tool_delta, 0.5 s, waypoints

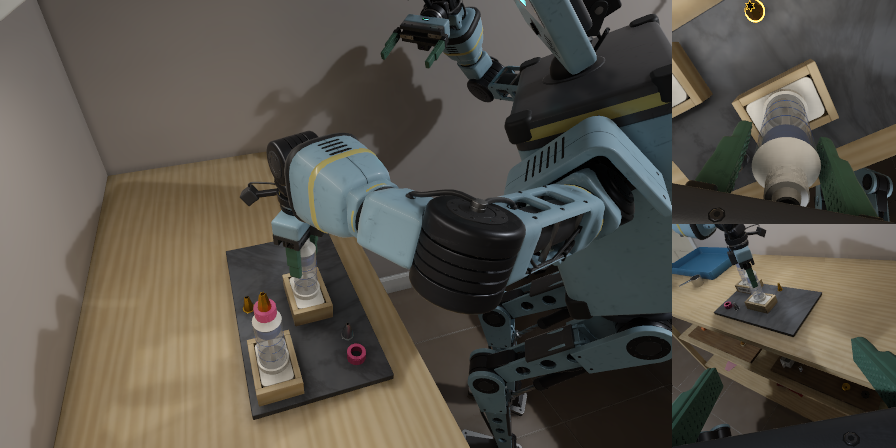R 168 333 1055, -52 44 -73, -81 1 59, 110. L -62 531 558, 0 100 0, 38 0 92, 54. Camera 662, 0 63 78, 100 1 0

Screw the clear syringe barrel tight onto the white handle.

R500500500 L500500500500501379500
